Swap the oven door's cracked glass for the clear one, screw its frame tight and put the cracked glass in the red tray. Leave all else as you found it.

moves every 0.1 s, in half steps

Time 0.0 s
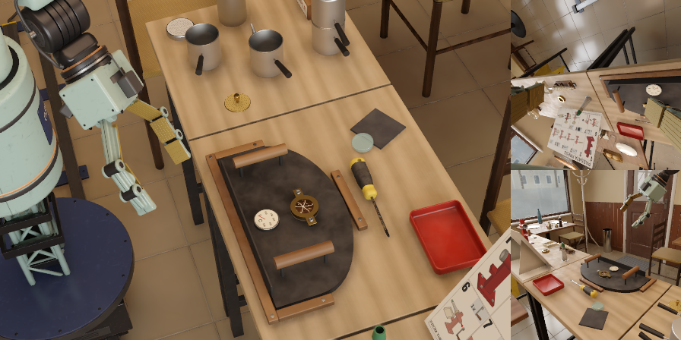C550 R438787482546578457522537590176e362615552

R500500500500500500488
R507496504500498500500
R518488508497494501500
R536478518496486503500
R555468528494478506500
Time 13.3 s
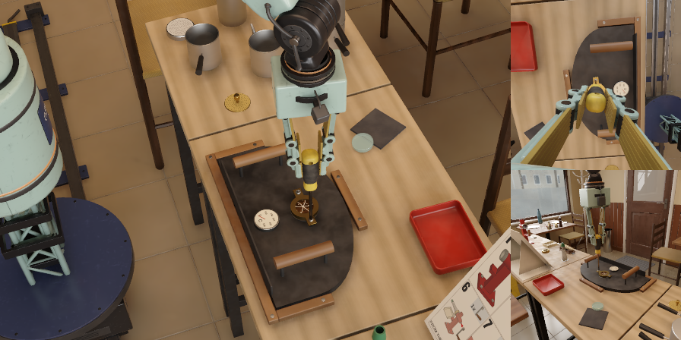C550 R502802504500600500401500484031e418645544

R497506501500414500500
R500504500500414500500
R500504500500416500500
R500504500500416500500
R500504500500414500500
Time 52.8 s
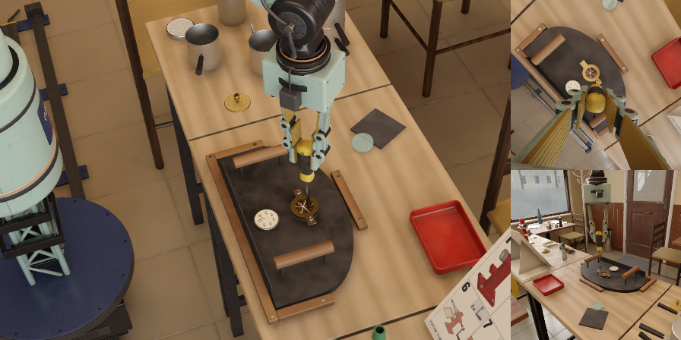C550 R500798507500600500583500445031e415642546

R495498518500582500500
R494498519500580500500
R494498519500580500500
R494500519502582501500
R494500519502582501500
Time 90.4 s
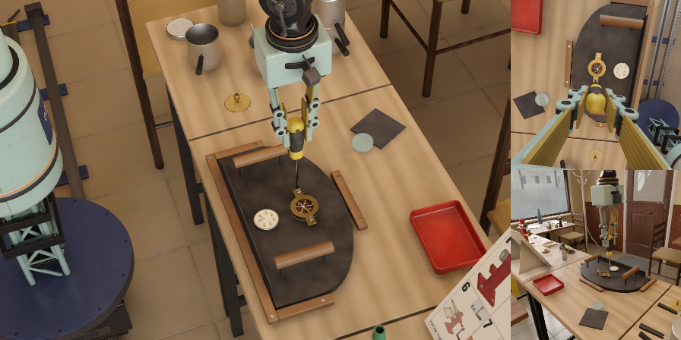C550 R496800522500600500402500479031e413638555

R500500500501582498500
R500500500500582500500
R500500500500582500500
R502502501500582500500
R502502501500584500500
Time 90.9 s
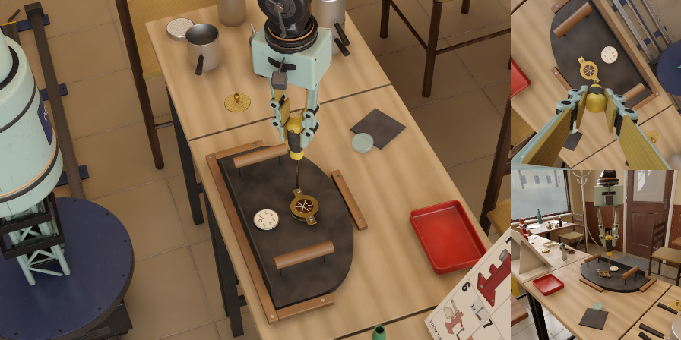C550 R496800523500600500411500545031e413638554

R501500498500584500500
R501500498500582500500
R500500500500580500500
R500502500500556500500
R500500500500524500500
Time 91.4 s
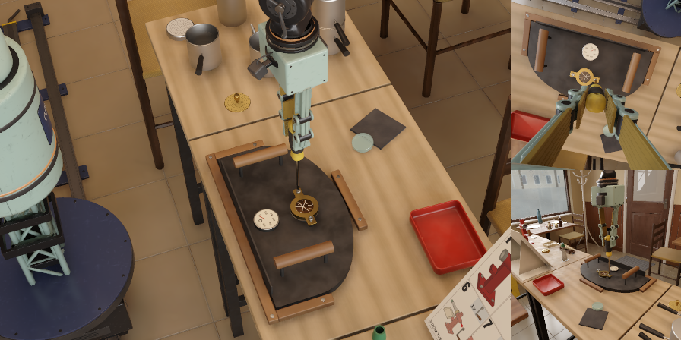C550 R496801522500600500462500592031e413638554

hold
hold
R498508499500500500500
R498514499500496500500
R500510500500468500500
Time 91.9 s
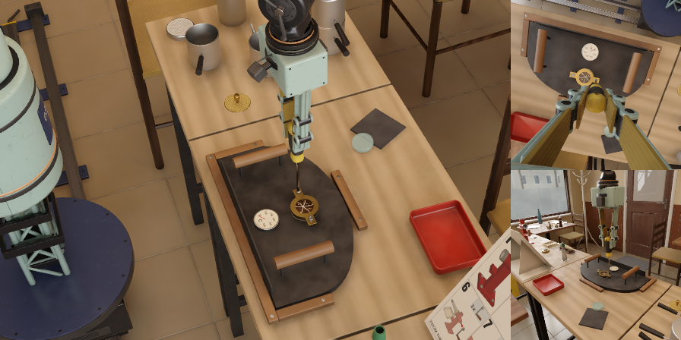C550 R496802522500600500459500591031e413639554

R500504500500438500500
R500504500500420500500
R500504500500416500500
R499504502500414500500
R499504502500414500500
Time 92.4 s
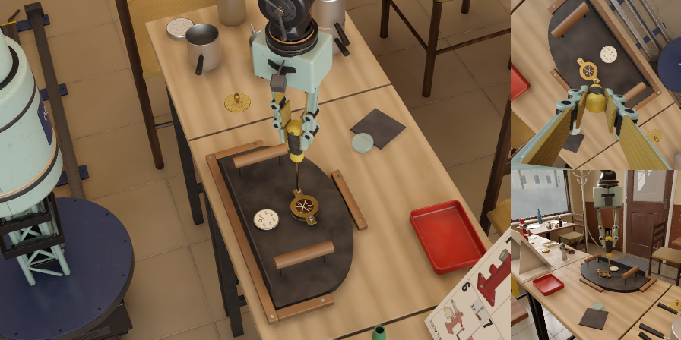C550 R496802522500600500413500549031e413639554

R500504500500412500500
R500504500500414500500
R500504500500414500500
R498504499500414500500
R498504499500412500500
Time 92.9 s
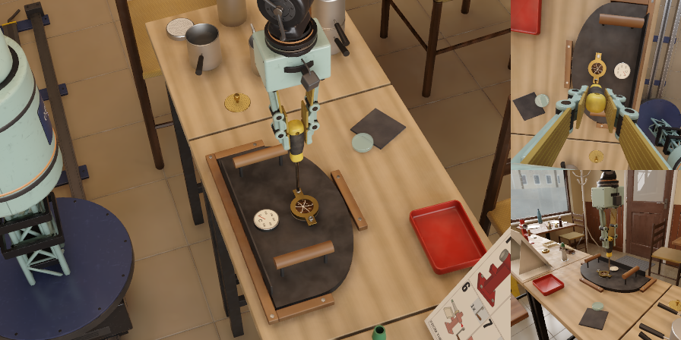C550 R496802522500600500406500466031e413639554

R500504500500414500500
R500504500500414500500
R500504500500414500500
R500504500500414500500
R500504500498414499500
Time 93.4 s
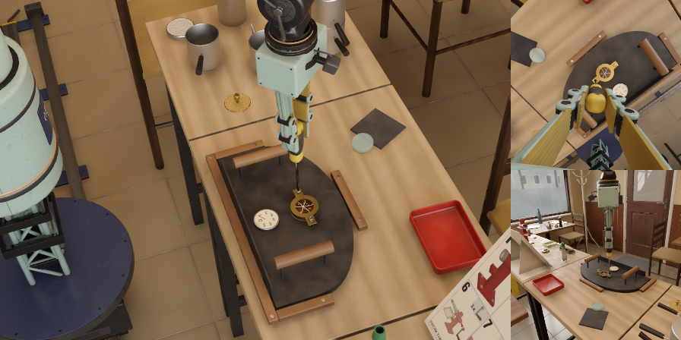C550 R495802522500600500457500410031e413639554

R500504500498414499500
R500504500500412500500
R501504498500414500500
R501504498500414500500
R500504500500414500500
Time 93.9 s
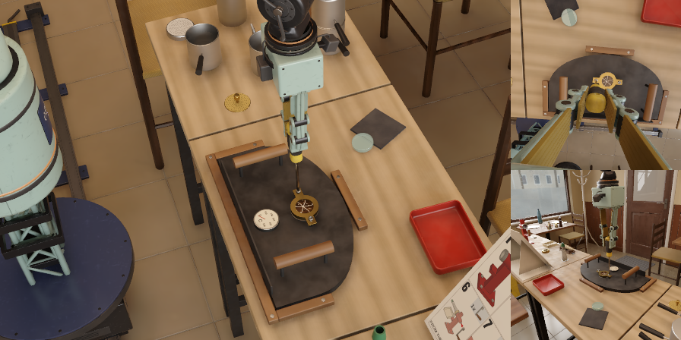C550 R495802522500600500532500405031e413639554

R500504500500414500500
R500504500500414500500
R500504500500414500500
R500504500500414500500
R500504500500414500500
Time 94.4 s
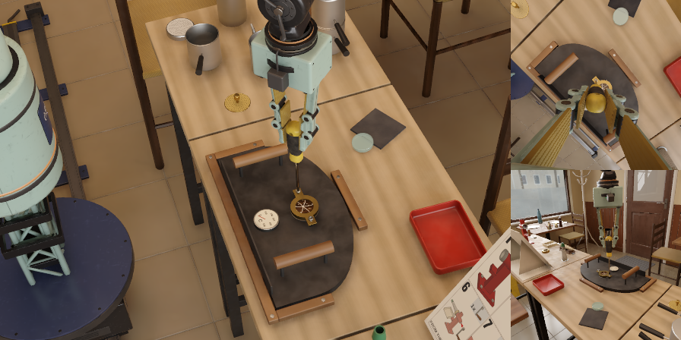C550 R495802522500600500589500455031e413639554

R500504500500414500500
R500504500500412500500
R500504500500418500500
R500496500500448500500
R500488500
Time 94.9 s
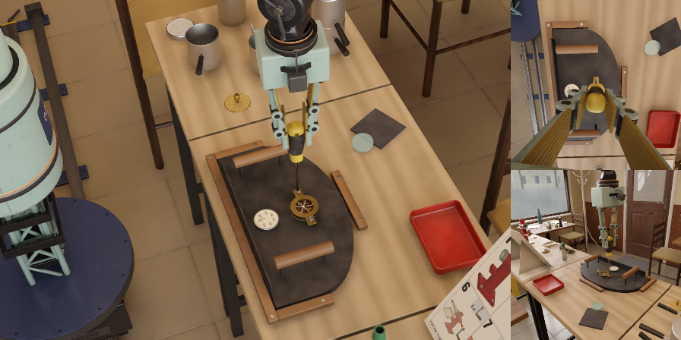C550 R495801522500600500599500515031e413638554

R500486500
hold
hold
hold
R499490502498506499500
R501480503498516499500
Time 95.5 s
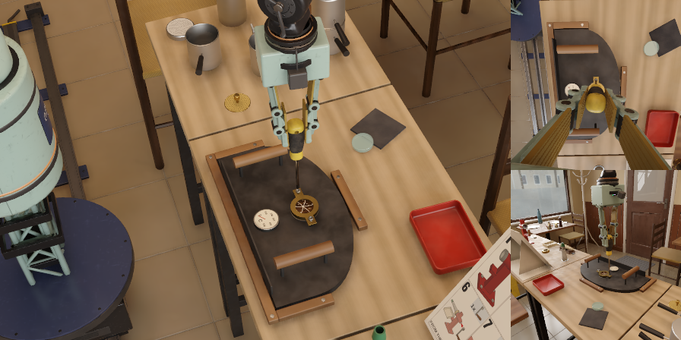C550 R496800522500600500599500514031e412637555

R502466505497532498500
R504460505495546497500
R511464504493558496500
R521478500491566495500
R530492496492570493500
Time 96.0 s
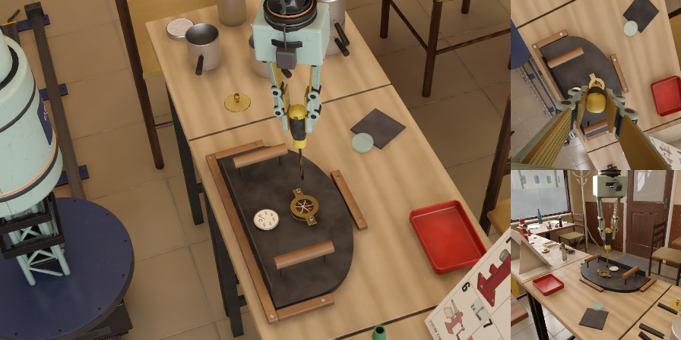C550 R498791523502600494595496471031e408634559

R532496495490570492500
R535496494491570491500
R536498497491568488500
R532500495492568486500
R532498495493568484500
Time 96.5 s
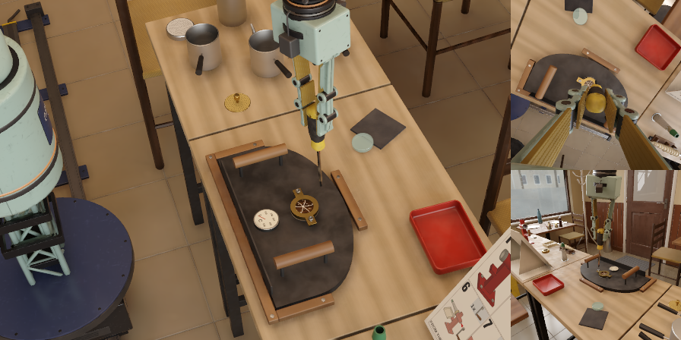C550 R506791522504599485559486420031e413636562

R535498494494570483500
R535500494494570483500
R534502496494568483500
R534502496495568481500
R534502496493566480500
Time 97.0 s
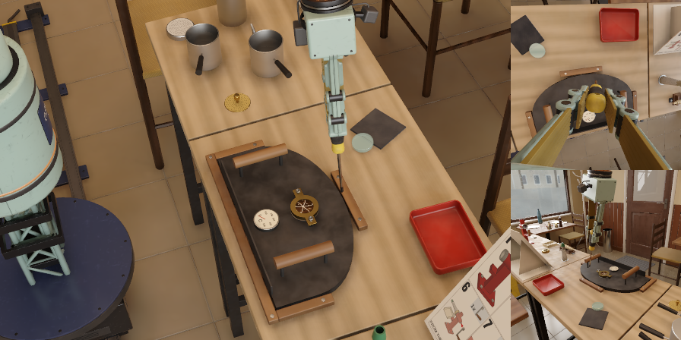C550 R515791521506597478504477403031e418640564

R535506494494566478500
R538514494494566478500
R539526492495566476500
R538536494496564475500
R536540493494562474500
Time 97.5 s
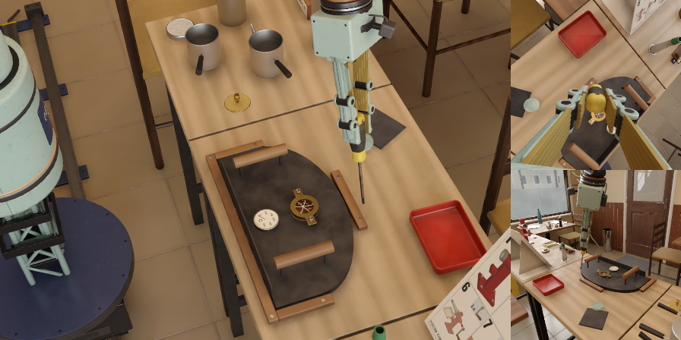C550 R524795519507595469444478420031e426646566

R537544491495562472500
R539546492497562473500
R537550491497558473500
R533550493496550475500
R523546497497536480500
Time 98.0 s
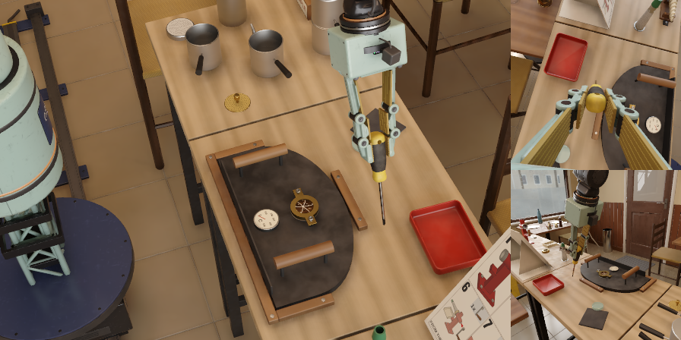C550 R534807517509592461407493463031e437656567

R512536500498520487500
R503524499
R499518502
R495516513
R493518526
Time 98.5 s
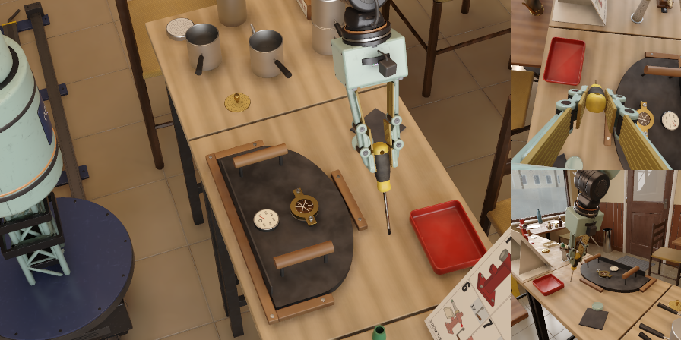C550 R536815517511590459403500475031e440660568

R490526538
R489536544
R487544548
R486550545
R487556543
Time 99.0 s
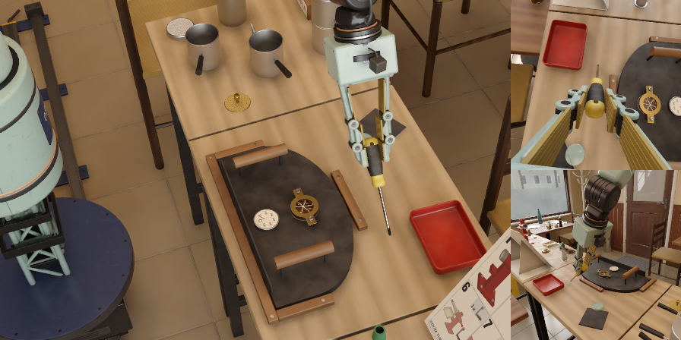C550 R533824528511590458403500475032e443662574

R489562540
R492564535
R493562528
R493560521
R495556513
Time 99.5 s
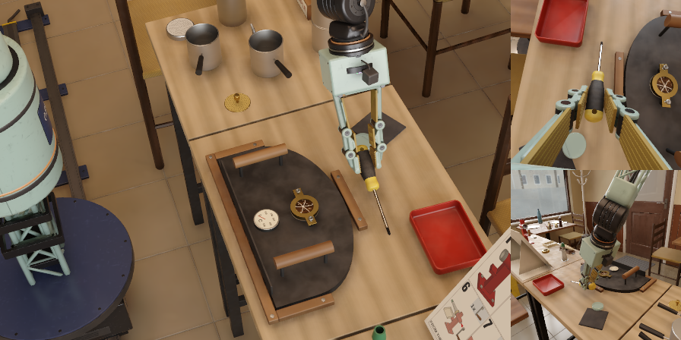C550 R531840536510590458403500475032e450670578

R498544508
R500532504502500501516
R499516502
hold
hold
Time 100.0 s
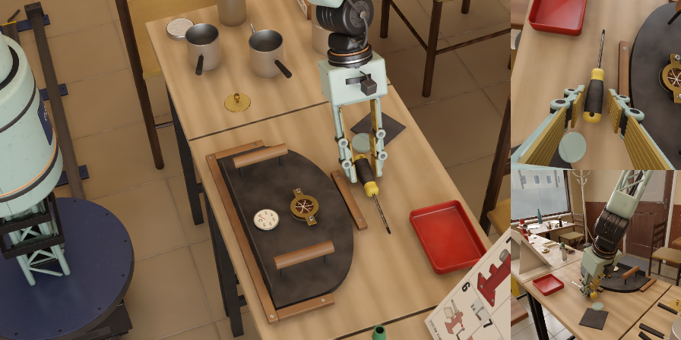C550 R531847538510590458403499475047e454675579

hold
hold
hold
hold
R498488499
R497474498
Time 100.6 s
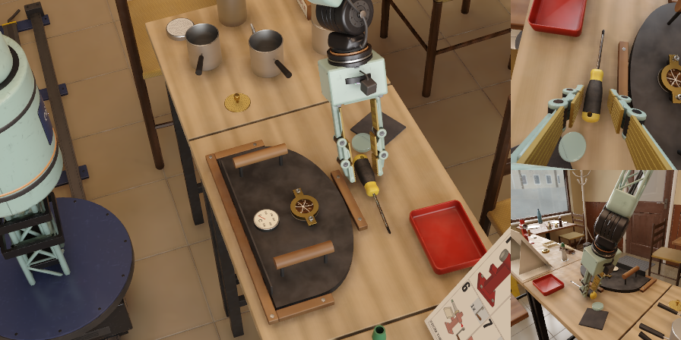C550 R531846537510590459403500475048e453674578

R488450493
R476436486500496500522
R455430475500488500500
R435436464502482501500
R417456451502478501500
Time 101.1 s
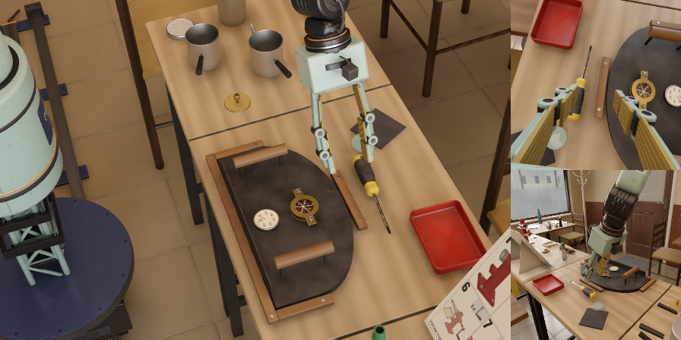C550 R520830531515590460406501466070e441659575

R405476445500476500500
R404498446499478502500
R410508452499482502500
R430514461498488503500
R449514472
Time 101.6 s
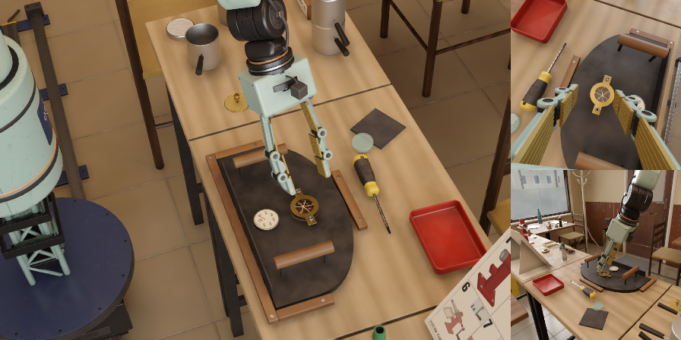C550 R498830519523590463414501450070e428648564

R473510487500498504500
R488506493
R497502498
hold
R500502500
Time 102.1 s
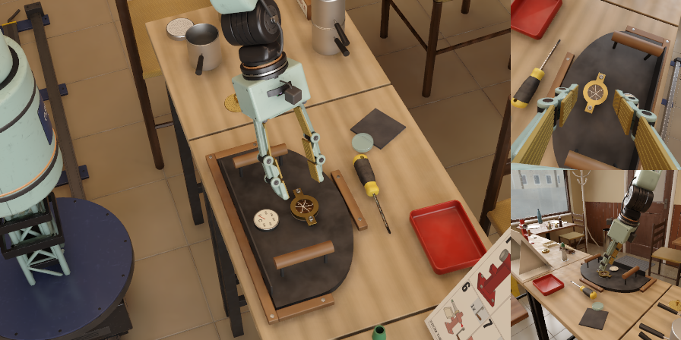C550 R496831518522590463414500449070e427648562

R504514493
R508530486
R511544481
R512548479
R510540483
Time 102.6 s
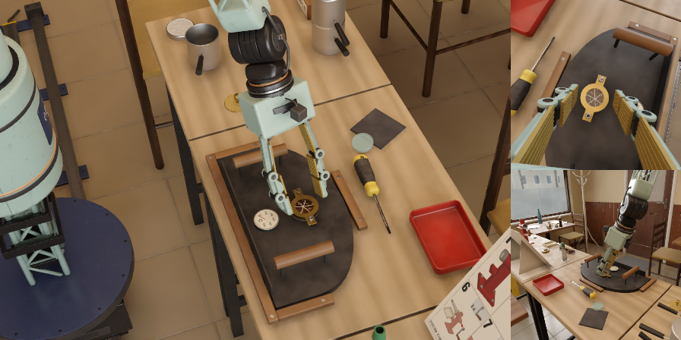C550 R498840514521591463414499450070e433654559

R509526489
R503510495
hold
R500500500
R500500500498500499475
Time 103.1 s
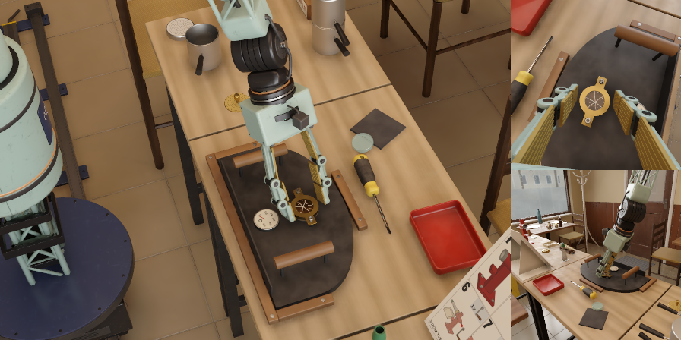C550 R498842513521590463414500450070e436657557

hold
hold
hold
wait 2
R500496500
R500492500
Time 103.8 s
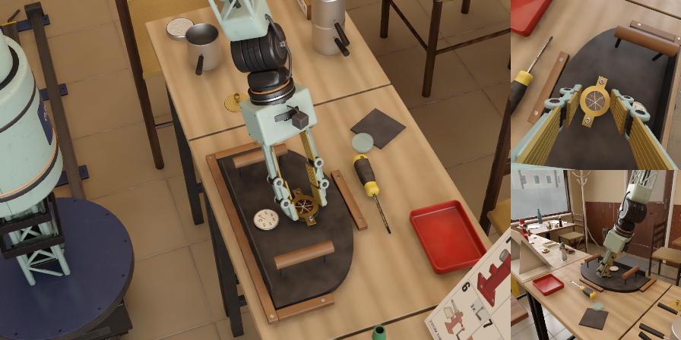C550 R498842513521590462414500450056e436657557

R500488500
R500490500
R500494500
hold
hold
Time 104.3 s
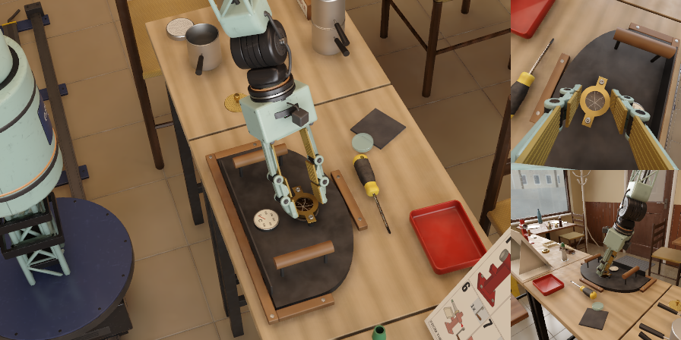C550 R498840513521590462414500450056e435656558

R500490500
R502478501
R513462505
R530456512
R558460523
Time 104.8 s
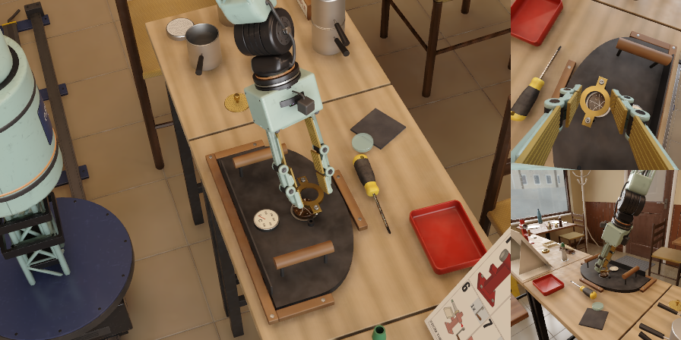C550 R503833514521590463414500450056e432652560

R584470533
R603484541
R609490543
R614494543
R614500543
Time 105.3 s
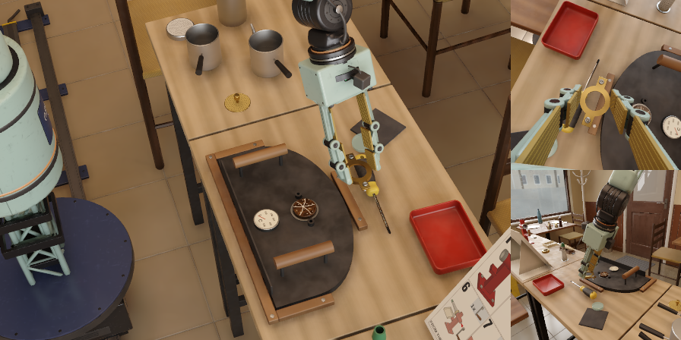C550 R526829524519591463413498450056e440659568

R606508541
R599516537
R585530529
R570542526
R549552516
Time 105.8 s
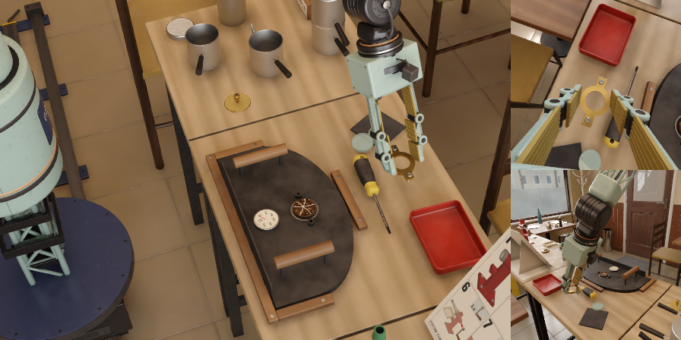C550 R552837534519591462413498450056e453673575

R532554509
R514550503
R504540500
R498526499
R498514499501500498511
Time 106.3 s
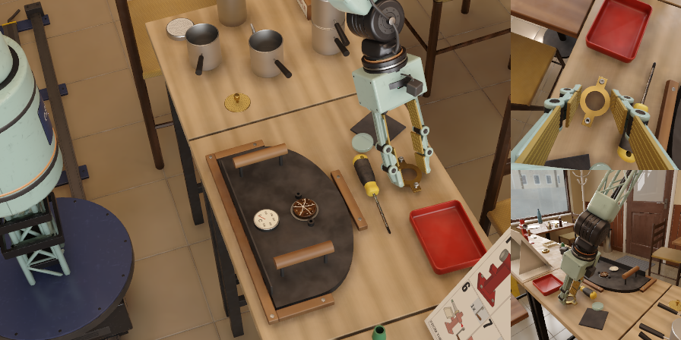C550 R554847535522590462414500450056e458682575

R498506499
hold
hold
hold
hold
R497490501
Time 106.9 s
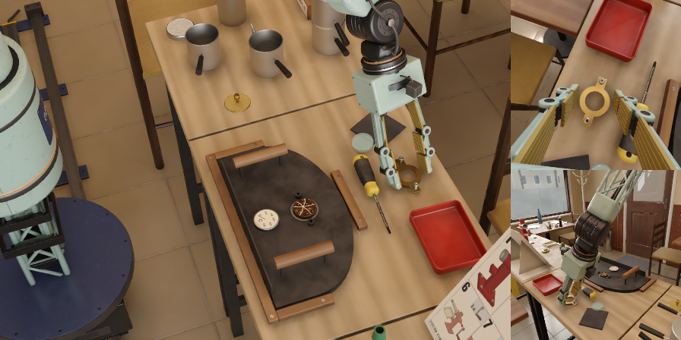C550 R554847535522590463413500450067e459682575

R494476499
R486456497
R473442492500500500495
R450436486
R434434479
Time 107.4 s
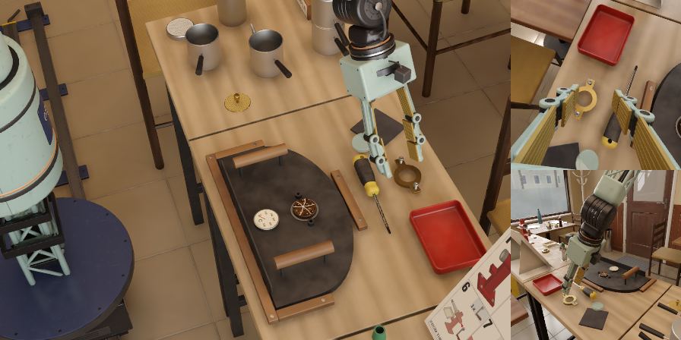C550 R547834533523590462414501450062e451672574

R416446474
R403460469
R394480468
R392494467
R389504465
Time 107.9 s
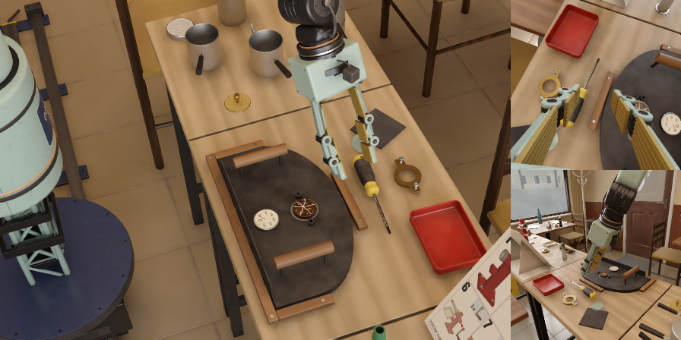C550 R521827525524590463414501449062e436655570

R389508465
R392516467
R404522471
R426520477
R451514484
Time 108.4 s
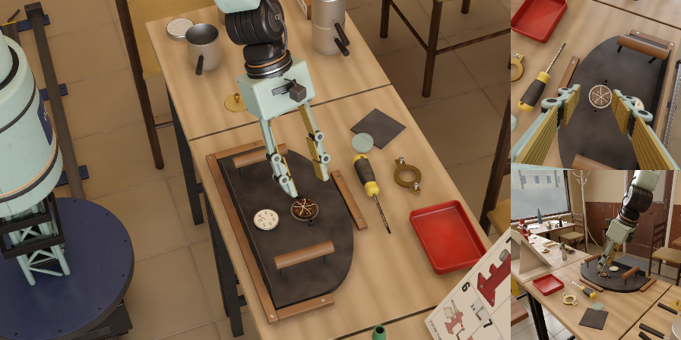C550 R499830519524590463414502449062e428648563

R474508493
R490506497500502504500
hold
hold
hold
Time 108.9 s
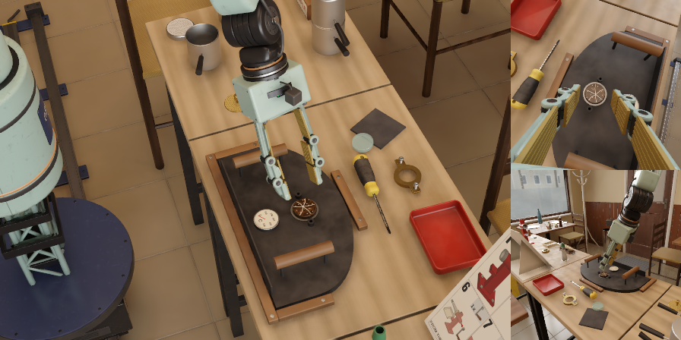C550 R496831518521590463413500450062e428648562

hold
R503516495
R507534488
R511548481
R512548479
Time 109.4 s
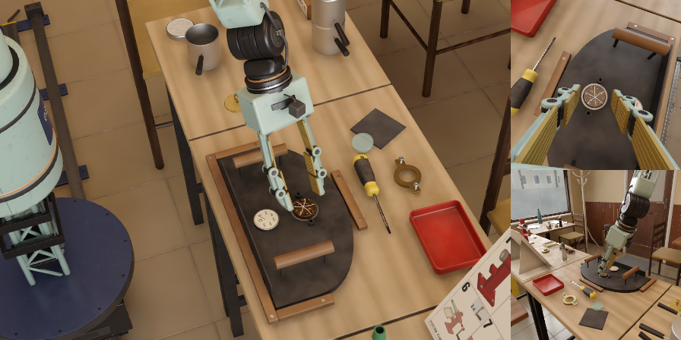C550 R497837516521590463413499450062e432653560

R509536484
R506524490
R502508497
hold
hold
